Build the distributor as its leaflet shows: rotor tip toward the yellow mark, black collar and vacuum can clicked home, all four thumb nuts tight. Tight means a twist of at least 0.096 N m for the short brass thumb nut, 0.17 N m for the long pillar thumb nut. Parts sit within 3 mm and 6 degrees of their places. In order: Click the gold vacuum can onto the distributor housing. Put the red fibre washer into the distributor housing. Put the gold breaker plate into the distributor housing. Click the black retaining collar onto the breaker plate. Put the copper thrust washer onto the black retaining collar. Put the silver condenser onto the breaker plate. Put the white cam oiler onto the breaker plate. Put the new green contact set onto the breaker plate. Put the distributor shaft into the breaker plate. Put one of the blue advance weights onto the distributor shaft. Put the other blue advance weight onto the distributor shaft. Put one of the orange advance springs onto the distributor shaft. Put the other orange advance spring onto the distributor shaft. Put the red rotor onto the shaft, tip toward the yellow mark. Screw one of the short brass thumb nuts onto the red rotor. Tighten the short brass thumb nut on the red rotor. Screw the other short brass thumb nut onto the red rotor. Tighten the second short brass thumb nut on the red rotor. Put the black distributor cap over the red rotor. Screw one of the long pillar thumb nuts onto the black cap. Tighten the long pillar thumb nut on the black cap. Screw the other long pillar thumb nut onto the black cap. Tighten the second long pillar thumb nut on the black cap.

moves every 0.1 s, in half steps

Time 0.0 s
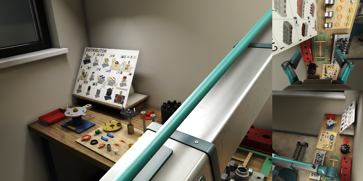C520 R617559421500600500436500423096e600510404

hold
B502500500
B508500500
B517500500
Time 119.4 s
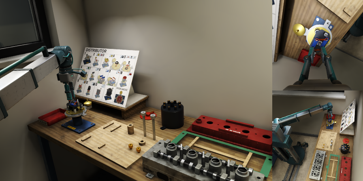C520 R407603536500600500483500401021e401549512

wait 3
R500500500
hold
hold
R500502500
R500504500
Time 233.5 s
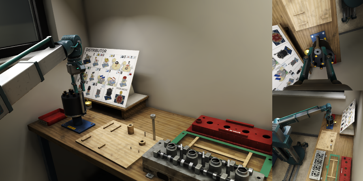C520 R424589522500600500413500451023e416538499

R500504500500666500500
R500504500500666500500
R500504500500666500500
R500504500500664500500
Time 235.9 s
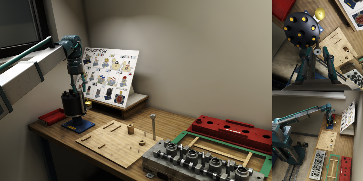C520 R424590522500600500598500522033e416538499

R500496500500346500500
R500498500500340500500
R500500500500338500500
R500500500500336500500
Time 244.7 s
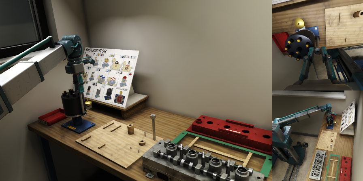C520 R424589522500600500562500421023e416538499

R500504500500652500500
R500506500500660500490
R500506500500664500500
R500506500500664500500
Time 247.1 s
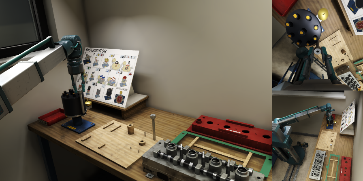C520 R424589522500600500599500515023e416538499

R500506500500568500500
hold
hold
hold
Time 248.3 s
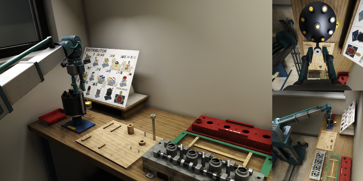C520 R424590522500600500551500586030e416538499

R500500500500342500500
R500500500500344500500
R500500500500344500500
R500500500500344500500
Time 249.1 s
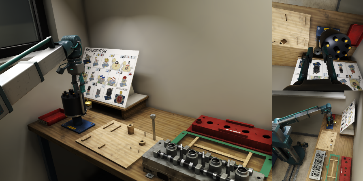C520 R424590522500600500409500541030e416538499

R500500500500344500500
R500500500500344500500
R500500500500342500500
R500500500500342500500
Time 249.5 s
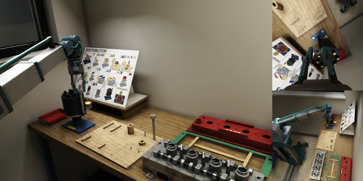C520 R424590522500600500408500460030e416538499

R500500500500342500500
R500500500500344500500
R500500500500352500485
R500500500500390500500
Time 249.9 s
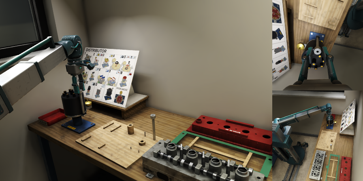C520 R424590522500600500466500406030e416538499

R500500500500434500500
hold
hold
hold
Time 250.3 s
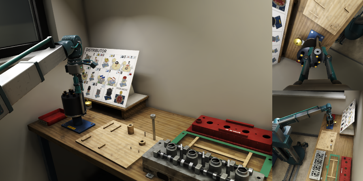C520 R424590522500600500486500401023e416538499

R500500500502508499500
R500502500502546499490
R500502500500592500500
R500504500500628500500
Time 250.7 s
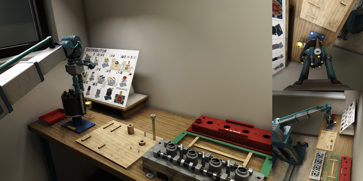C520 R424590522500600500460500409023e416538499

R500506500500648500500
R500506500500654500500
R500508500500656500500
R500508500500656500500
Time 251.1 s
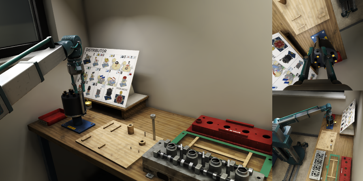C520 R424590522500600500406500467023e416538499

R500508500500658500500
R500508500500658500500
R500508500500658500500
R500508500500656500500
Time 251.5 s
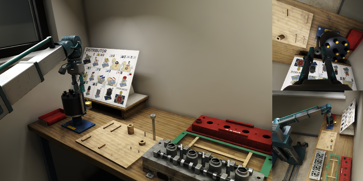C520 R424590522500600500412500548023e416538499

R500508500500656500500
R500508500500656500500
R500508500500658500500
R500508500500658500500
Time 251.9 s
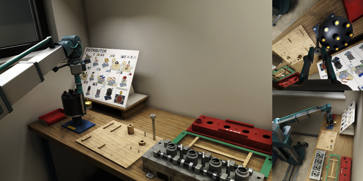C520 R424590522500600500477500597023e416538499

R500508500500658500500
R500506500500658500500
R500506500500658500500
R500506500500658500500
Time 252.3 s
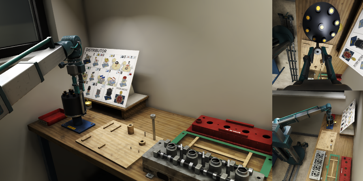C520 R424590522500600500556500583023e416538499

R500506500500660500500
R500504500500660500500
R500504500500652500500
R500502500500614500500
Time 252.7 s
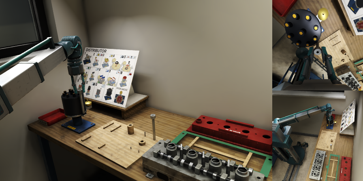C520 R424590522500600500599500515023e416539499

R500502500
hold
hold
hold
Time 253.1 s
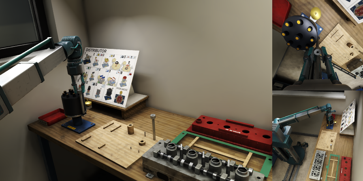C520 R424590522500600500600500497022e416539499

hold
R500502500500504500510
R500502500500504500508
hold
hold
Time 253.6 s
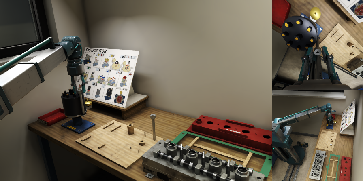C520 R424591522500600500600500495031e416539499

hold
hold
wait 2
R500488500
R502476499
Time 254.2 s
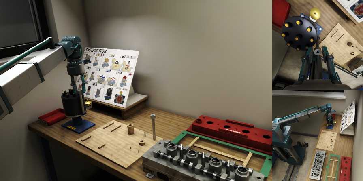C520 R424590522500600500600500495031e416539499

R509456495500494500500
R523446487500484500500
R560460471500462500500
R595484454500438500503
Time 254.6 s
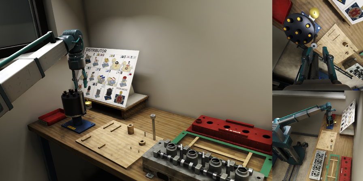C520 R429583520500600500600500506031e419533498

R621508441500422500500
R633520433500414500504
R638528432500412500500
R638530432500410500500
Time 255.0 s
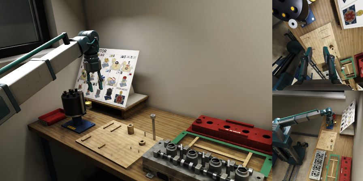C520 R449586510500600500587500549035e436534490

R638532432500410500500
R638534432500410500503
R638536432499412498500
R638536432499412498500
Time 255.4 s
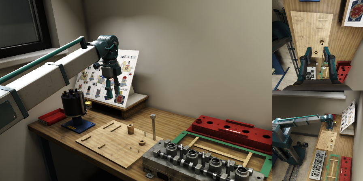C520 R471591500499600500555500583038e455539481

R638536432499412498500
R635538432500412500500
R635540432500412500500
R632542435500412500500
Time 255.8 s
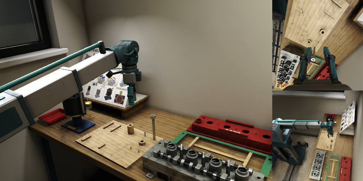C520 R492597489499600500511500599038e473544472

R621540441502420499500
R605538447502430499500
R578532461500448497500
R553524472499464498500
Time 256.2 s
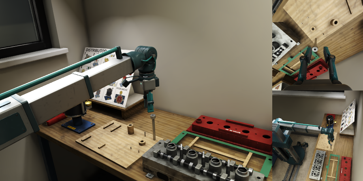C520 R508603481500600500475499597038e489549465

R529516485
hold
hold
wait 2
R500506500
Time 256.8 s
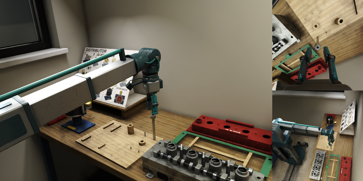C520 R510604480500600500470500595038e492551463

R500514500
R500526500
R500536500
R500536500
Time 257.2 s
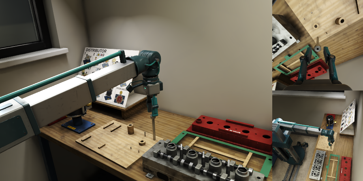C520 R510608480500600500470500595038e492553463

R500528500
R500518500
hold
hold
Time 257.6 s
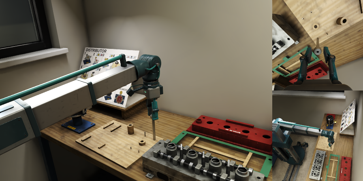C520 R510611480500600500470500595038e492557463

hold
R500500500500500500476
hold
hold
hold
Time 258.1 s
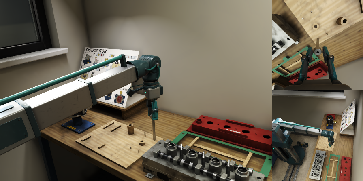C520 R510611480500600500470500595027e492557463

hold
hold
hold
hold
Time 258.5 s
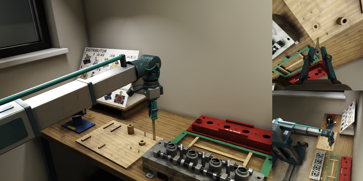C520 R510611480500600500470500595023e492557463

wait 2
R500494500
R500486500
R500468500
R498450501500498500500
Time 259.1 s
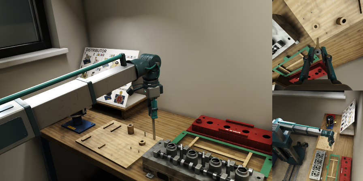C520 R510610480500600500470500595023e492555463

R488420508500488500500
R472396517500472500500
R444390533500444500500
R416398547500416500500
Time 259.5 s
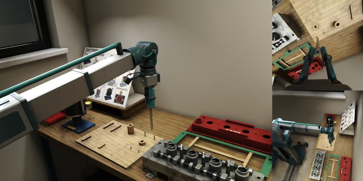C520 R507596482500600500458500591023e489543465

R396414560500396500500
R384424565500384500500
R379430569500380500500
R377434569500376500500
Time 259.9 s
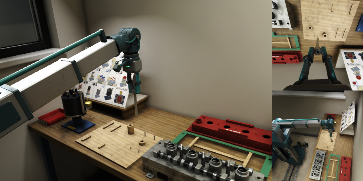C520 R490583492501600500415501553023e474532473

R376436571498376501500
R374438571498374501500
R374442571500374503500
R372444573501372502500
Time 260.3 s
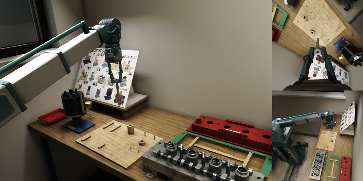C520 R471573503500600500401500488023e457523483

R372446573501372502500
R372446573500370500500
R372450573500370500500
R372454573500370500500
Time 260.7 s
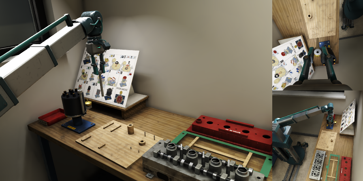C520 R451565514501600500431500428023e439516493

R371456574501370502500
R371458574501370502500
R371462574500370500500
R372468573500370500500
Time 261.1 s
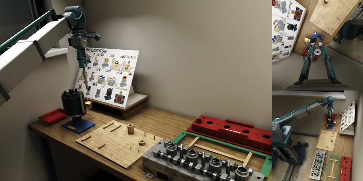C520 R431558526500600500494500400023e422510504

R372474573500370500500
R372482573501370502500
R372496573500370503500
R375518570498376501500
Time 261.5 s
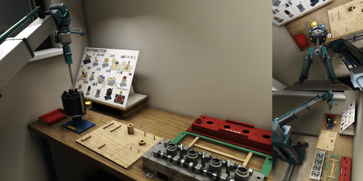C520 R411555537500600500560500420023e405507514

R400558556500400500500
R432598538500432500500
R465628520501462502500
R484638509
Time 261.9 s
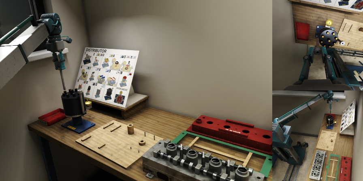C520 R398567544500600500589500454023e393517521

R494620502
R497592500
R500556500
hold
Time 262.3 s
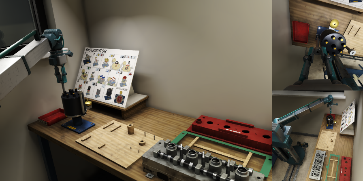C520 R397583545499600500590500456023e393532521

hold
hold
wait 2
R502502499
R502504499
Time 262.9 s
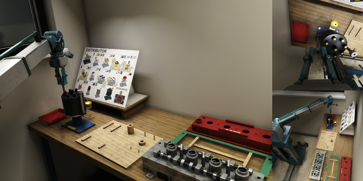C520 R397584545500600500590501456023e393533521

R502508499
R500510500
R500510500
R500510500
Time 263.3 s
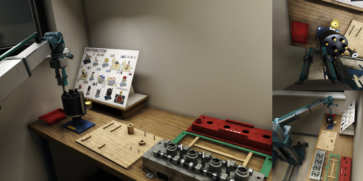C520 R397586545500600500590501456023e393534520

R499508498
hold
hold
R500500500
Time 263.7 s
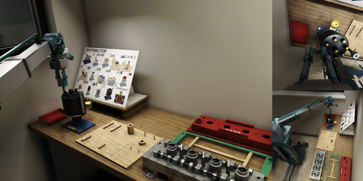C520 R397587545500600500590501456023e393535520

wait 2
R500504500
R500510500
R500514500
R500516500500508500500
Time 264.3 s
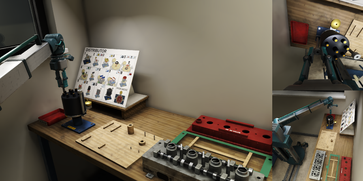C520 R397588545500600500590501456023e393536520

R500512500500548500500
R500508500500596500500
R500504500500634500500
R500504500500654500500
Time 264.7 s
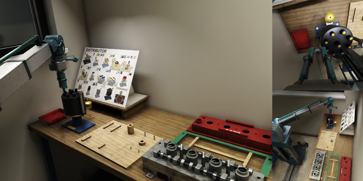C520 R397589545500600500559501419023e393537520

R500504500500662500500
R500504500500664500500
R500504500500664500500
R500504500500664500500
